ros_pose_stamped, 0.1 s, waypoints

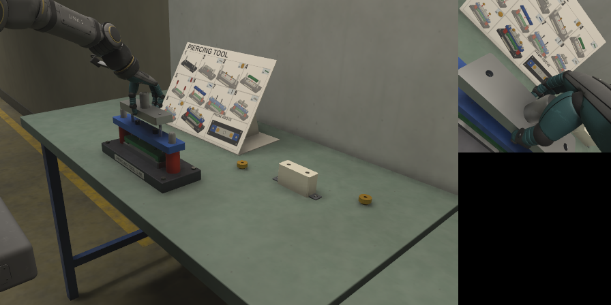R 554 153 165, 0 0 -100, 100 2 0, 46, tips 12 8 105, 20 66 106, 5 66 106. Base. Camera 44 -792 500, 59 70 -40, 77 -64 2
pose: {position: {x: 0.5541, y: 0.1532, z: 0.1646}, orientation: {x: 0.699, y: 0.715, z: -0.002, w: 0.001}}
gripper: {position: 0.0462}
thumb: {thumb_x: 0.0123, thumb_y: 0.0076, thumb_z: 0.1046}
index: {index_x: 0.0198, index_y: 0.0665, index_z: 0.1055}
middle: {middle_x: 0.0049, middle_y: 0.0665, middle_z: 0.1055}
base: {forward: 0.0000, left: 0.0000, turn_left: 0.000}

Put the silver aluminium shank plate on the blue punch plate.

pose: {position: {x: 0.5524, y: 0.1543, z: 0.1530}, orientation: {x: 0.699, y: 0.715, z: 0.004, w: 0.002}}
gripper: {position: 0.0321}
thumb: {thumb_x: 0.0133, thumb_y: 0.0335, thumb_z: 0.0999}
index: {index_x: 0.0188, index_y: 0.0535, index_z: 0.1034}
middle: {middle_x: 0.0046, middle_y: 0.0536, middle_z: 0.1017}
base: {forward: -0.0006, left: 0.0006, turn_left: 0.000}
